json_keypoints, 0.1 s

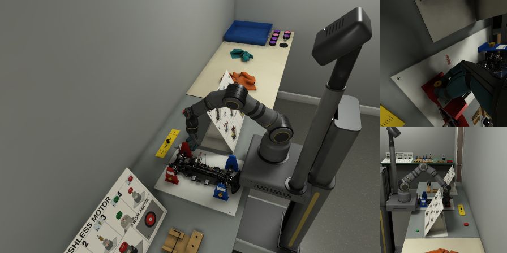R 492 61 49, 50 43 -75, -83 0 -56, 8, tips 12 25 105, 13 53 106, 6 37 62. Base. Camera 68 870 1066, 32 -66 -68, -92 -39 -6
{"arm": {"points": [431.6, 8.9, 138.5, 503.4, 61.0, 56.5, 480.3, 61.1, 41.1], "thumb": [12.4, 24.6, 104.7], "index": [12.9, 52.9, 105.5], "middle": [5.7, 36.9, 61.9]}, "base": [0.0, 0.0, 0.000]}

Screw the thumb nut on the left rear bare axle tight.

{"arm": {"points": [463.2, 8.0, 152.5, 502.5, 60.0, 51.2, 483.2, 60.1, 45.8], "thumb": [14.5, 44.3, 97.6], "index": [16.0, 35.3, 98.4], "middle": [5.7, 36.9, 58.9]}}
